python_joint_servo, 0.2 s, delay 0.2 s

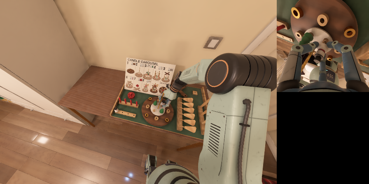R joints -7 39 97 19 52 98, 446 127 94, -25 25 -94, -28 -94 -17, 25, tips 0 -21 146, 17 10 146, -19 10 147. Torso joints 282. Base. Camera 44 228 743, 57 15 -81, 25 -97 0
arm.servo_j([-0.121, 0.673, 1.684, 0.336, 0.910, 1.713])
arm.gripper.move(0.025)
arm.move_thumb(0.000, -0.021, 0.146)
arm.move_index(0.017, 0.010, 0.146)
arm.move_middle(-0.019, 0.010, 0.147)
torso.move(0.282)
base.move(0.000, 0.000, 0.000)

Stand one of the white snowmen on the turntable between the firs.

arm.servo_j([-0.120, 0.685, 1.686, 0.346, 0.898, 1.702])
arm.gripper.move(0.011)
arm.move_thumb(0.000, -0.014, 0.143)
arm.move_index(0.008, 0.005, 0.142)
arm.move_middle(-0.008, 0.003, 0.141)
